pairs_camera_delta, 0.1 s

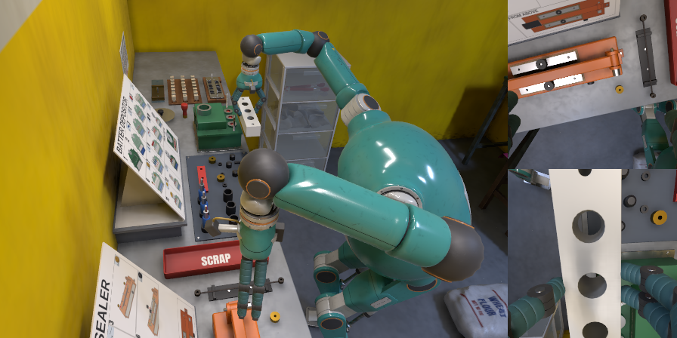R -22 -214 1324, -6 78 63, -98 8 -20, 44, tips 0 -31 145, 12 30 147, -12 30 147. L -2 188 659, -7 77 63, 8 -63 78, 126, tips 0 75 145, 12 -74 147, -12 -74 147. Base. Camera 862, 7 -77 -63

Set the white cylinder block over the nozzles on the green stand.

R: position x=-25 y=-50 z=+35 rotation rx=+0.5 ry=+0.0 rz=+0.1 grip=-15 thumb thumb_x=+0 thumb_y=+23 thumb_z=-7 index index_x=+0 index_y=-17 index_z=-4 middle middle_x=+0 middle_y=-18 middle_z=-5 | L: position x=+0 y=+0 z=+0 | base forward=+0 left=+0 turn_left=+0.0
